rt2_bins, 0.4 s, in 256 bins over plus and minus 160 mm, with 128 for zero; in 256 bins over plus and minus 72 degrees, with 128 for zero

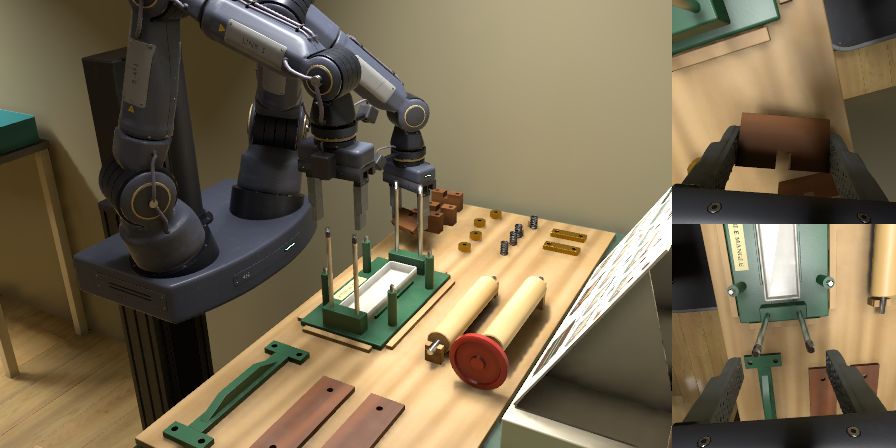R 427 -129 230, 0 0 -100, 100 0 0, 68. L 371 219 73, 3 -2 -100, -93 37 -4, 69. Base. Camera 995 -989 691, -50 76 -42, 84 54 -5

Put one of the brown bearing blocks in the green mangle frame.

0 128 128 128 128 128 128 97 127 127 129 151 119 116 126 128 128 128
